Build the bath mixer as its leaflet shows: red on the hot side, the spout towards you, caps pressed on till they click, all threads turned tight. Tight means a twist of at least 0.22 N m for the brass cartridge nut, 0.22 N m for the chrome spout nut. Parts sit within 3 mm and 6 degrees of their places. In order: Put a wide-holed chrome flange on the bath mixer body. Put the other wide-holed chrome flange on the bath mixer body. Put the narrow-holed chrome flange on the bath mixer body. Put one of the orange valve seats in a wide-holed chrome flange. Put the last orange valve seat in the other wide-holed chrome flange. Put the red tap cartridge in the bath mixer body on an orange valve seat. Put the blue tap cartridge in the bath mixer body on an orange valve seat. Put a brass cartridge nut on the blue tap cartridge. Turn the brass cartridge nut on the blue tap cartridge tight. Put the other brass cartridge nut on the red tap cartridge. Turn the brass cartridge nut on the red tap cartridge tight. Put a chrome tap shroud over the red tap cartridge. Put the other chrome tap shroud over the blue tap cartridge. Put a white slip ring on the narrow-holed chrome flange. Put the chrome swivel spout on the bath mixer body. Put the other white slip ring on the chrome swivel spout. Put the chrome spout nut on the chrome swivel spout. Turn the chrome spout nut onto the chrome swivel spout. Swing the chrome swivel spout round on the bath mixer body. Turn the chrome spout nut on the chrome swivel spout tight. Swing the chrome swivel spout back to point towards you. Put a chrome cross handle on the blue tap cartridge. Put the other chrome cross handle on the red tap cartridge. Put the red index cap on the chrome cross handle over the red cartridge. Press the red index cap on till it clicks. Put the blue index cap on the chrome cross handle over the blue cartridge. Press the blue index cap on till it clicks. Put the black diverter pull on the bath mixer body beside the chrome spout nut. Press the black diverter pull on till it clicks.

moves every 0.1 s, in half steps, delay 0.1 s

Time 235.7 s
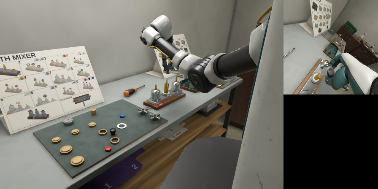C523 R534561483499600500564501577029t514524624i523569625m505567625r490543556l478542551e552541396

hold
hold
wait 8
R500494494
hold
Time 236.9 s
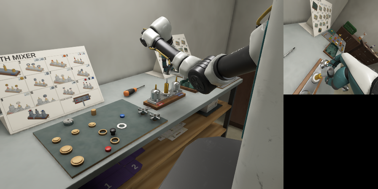C523 R533561483500600500564500577029t514524624i523569625m505567625r490543556l478542551e552542396

hold
hold
R501506499494500494500
R500516497490498487500
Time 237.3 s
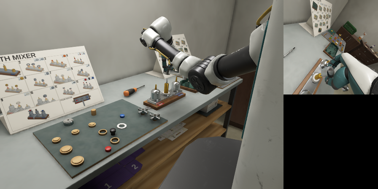C523 R533561483500600500564500577029t514524624i523569625m505567625r490543556l478542551e552542396

R497522497490498484500
R497520497490498484500
R500516497493498490500
R501512496
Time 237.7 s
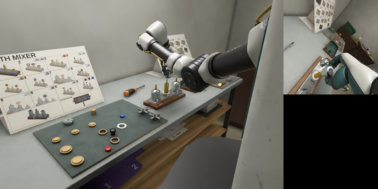C523 R533566483509599493563499578029t514524624i523569625m505567625r490543556l478542551e545540395

R503514494499500499500
R501516496
R500518497
R500522497
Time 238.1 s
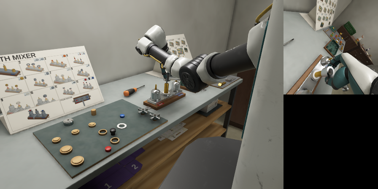C523 R534570483511599491563500578029t514524624i523569625m505567625r490543556l478542551e545540395

R501522496
R501520496
R501522496
R501528496
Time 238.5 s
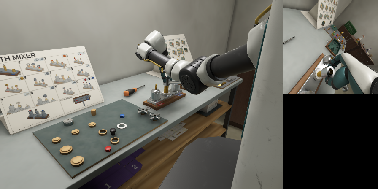C523 R533576483511599491563500578029t514524624i523569625m505567625r490543556l478542551e545542394

R501532496
R501532496
R500528497
R500520497
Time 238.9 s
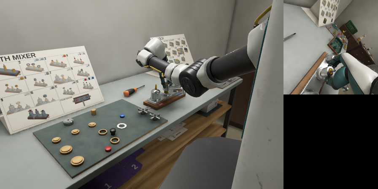C523 R534583483511599491563500578029t514524624i523569625m505567625r490543556l478542551e544543393

R501508496
R501500496t503526492i499486496m500488495
Rt501509498i500495499m500496499
Rt500499500i500501500m500501500
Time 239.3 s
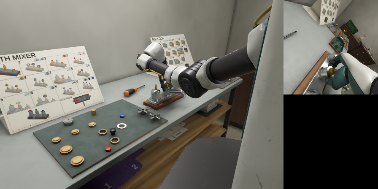C523 R533587483511599492563499578029t514524624i523569625m505567625r490543556l478542551e544544392

Rt500497500i499503500m500503500
Rt500496500i499505500m500505500
Rt500494500i500507500m500507500r500500503l501498502
Rt501496500i501505500m501505500r500499504l500499503
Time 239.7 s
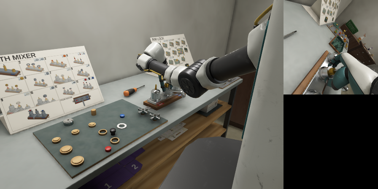C523 R533587483512599491563500578035t514521624i523572625m505571625r490543556l478542551e544544392

Rt501499500i501500500r500498507l501498506
Rm501500500r500499504l500500504
Rr500501503l500500502
Rr500500502l500500502
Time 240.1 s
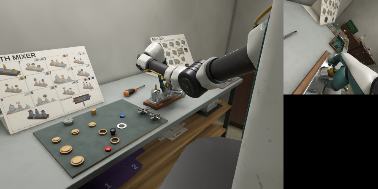C523 R533587483512599491563500578042t515518624i524575625m506575625r490541562l479540556e544544392

hold
Rr500500502
R501490496r500500502l500500501
R501472496r500499501
R501448496r500499501
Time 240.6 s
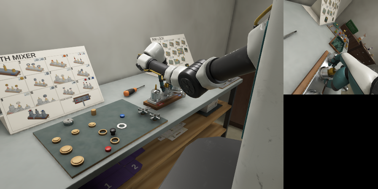C523 R533587483512599491563500578042t515518624i524575625m506575625r490541565l478540558e544544392

R499420493l501499501
R491406483501500501500t500505500i500496500m500495500
R476428462506496506500
R462462442509492511500i500496500m500495500
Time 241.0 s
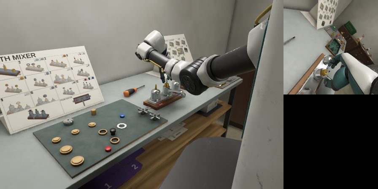C523 R533573482511599492563499578040t515519624i524574625m506574625r490540566l479539560e545542394

R450488425509488514500t500503499i500499500m500498499
R443500415509488514500t501514497i499494499m500493498r500500498l500501498
R438512410506488511500t500504499i500498500m500497499r499500500l500500499
R435518410501488507500t501512497i499493499m500493498r500500498l500500498
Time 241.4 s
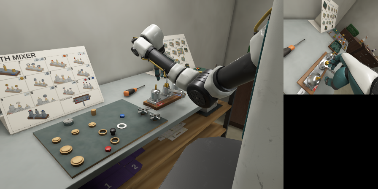C523 R522568468502600499557499582028t515526623i524570625m506568624r490540566l479539559e551552388

R433524411499488501500t499493502i500502501m500504501r500500501l500500501
R432526412499488499500
R435530412500488500500i501504501
R436532414499488501500
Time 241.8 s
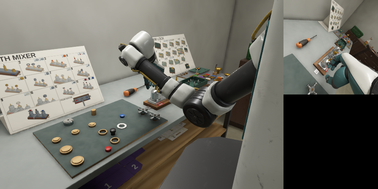C523 R508573450500600500549500587025t515527624i523568625m506568625r490540566l479539559e545562376

R439534417499488501500t500499500
R439536417500488500500
R443536421500488500500
R446534427500490500500
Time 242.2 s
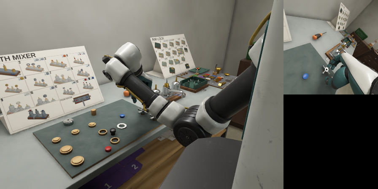C523 R495581432500600500542500591030t515524624i524569626m506569625r490540566l479539559e536569360

R453530436500492500500
R462524448500492500500
R473516462
R482510473499496501500
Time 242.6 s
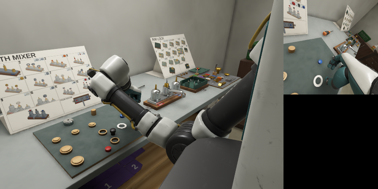C523 R485588419500600500535500594030t515524624i524569626m506569625r490540566l479539559e530572346

R490504484
R496500493
hold
hold
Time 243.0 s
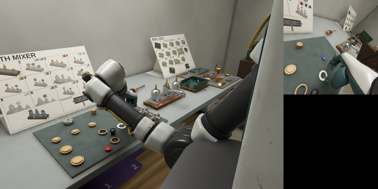C523 R482590415500600500534500594030t515524624i524569626m506569625r490540566l479539559e528572342

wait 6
R501498499
hold
hold
hold
R500510497
R499524496
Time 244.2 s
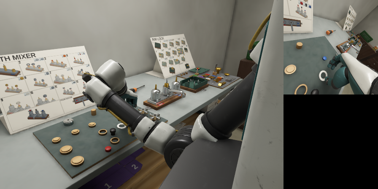C523 R482590416500600500534500594030t515524624i524569626m506569625r490540566l479539559e528572342

R499532496
R499530496
R500524497
R500516497
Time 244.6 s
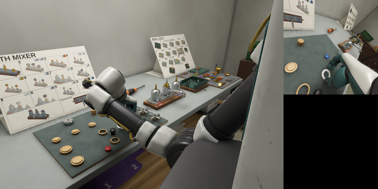C523 R481597415500600500534500594030t515524624i524569626m506570625r490540566l479539559e530573341

R501506499
hold
hold
Rt500505500i500494500m500496500
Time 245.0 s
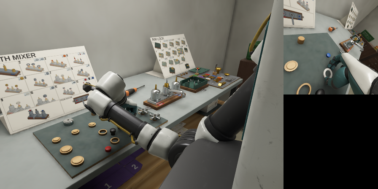C523 R482599415500600500534500594030t515524624i524569626m506569625r490540566l479539559e531574341

hold
Rt500505500i500494500m500496500
Rt500505500i500494500
Ri500494500m500501500
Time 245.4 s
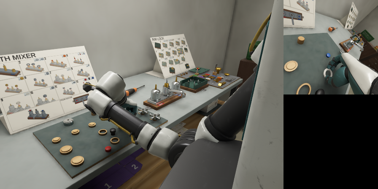C523 R482599415500600500534500594021t515528624i524564626m506566625r490540566l479539559e531574341

Rt500499500i500493500
Ri499492499
Rt501505499i499496499m500498500
R499496496t501508498i499498498r500500498l500500498
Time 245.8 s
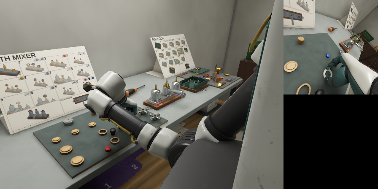C523 R482599416499600500534500594021t514527625i524558626m506567625r490540566l479539559e531574341

R500478494r500500497
R504454501l501500497
R518436521t501506499r500500497
R537432545r500501498l500501498
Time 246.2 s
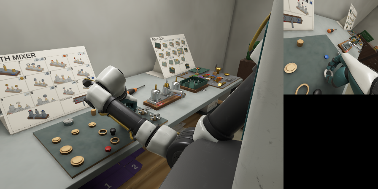C523 R482593416500600500534500594018t514530624i524561626m506565625r490540563l479539557e530573341

R551440565501500499500
R558452575
R561458578
R561458578
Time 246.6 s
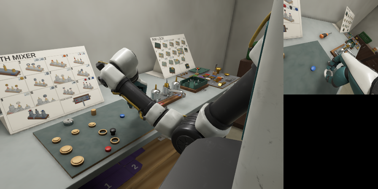C523 R493582430500600500534500594017t514530624i524561626m506565625r490541561l478540555e535571355

R561458575
R561458575
R561458578
R561460578
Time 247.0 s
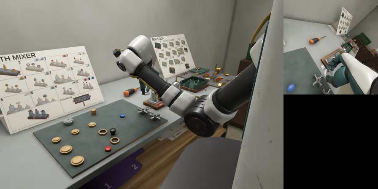C523 R506574447500600500534500594017t514530624i524561626m506565625r490541561l478540555e546566372

R561460578
R562460579
R561464578
R560464576
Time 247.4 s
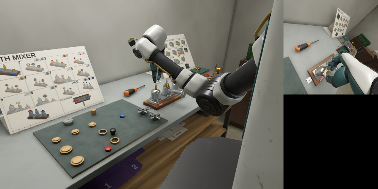C523 R519567465500600500534500594017t514530624i524561626m506565625r490541561l478540555e558556386

R557468571
R551472562
R541484549
R531496537
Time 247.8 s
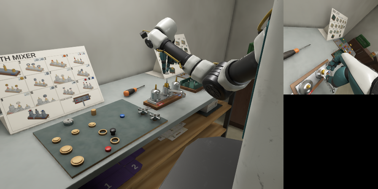C523 R530562480500600500534500594017t514530624i524561626m506565625r490541561l478540555e564546394

R517508520
R507512504
R501508496
hold
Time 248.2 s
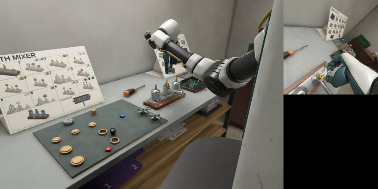C523 R533564484500600500534500594017t514530624i524561626m506565625r490541561l478540555e565544395

R500496497
hold
hold
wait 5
R499514496501500499500
